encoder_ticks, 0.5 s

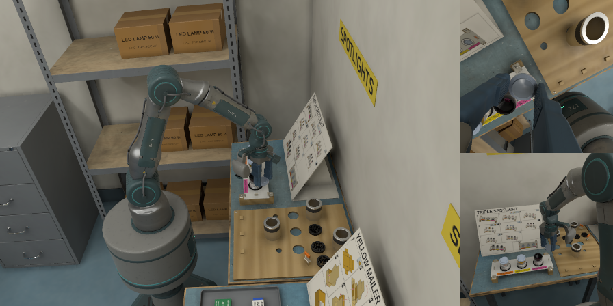R joints -9 16 117 -4 52 -119, 460 53 122, -8 -7 -99, -75 -66 11, 47. Torso joints 101. Base. Camera 389 -1159 1183, -2 80 -60, 99 -5 -10
1945,2234,3378,2000,2638,688,47,101,0,0,2048

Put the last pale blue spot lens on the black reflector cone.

1842,2234,3395,2020,2626,778,43,101,0,0,2048
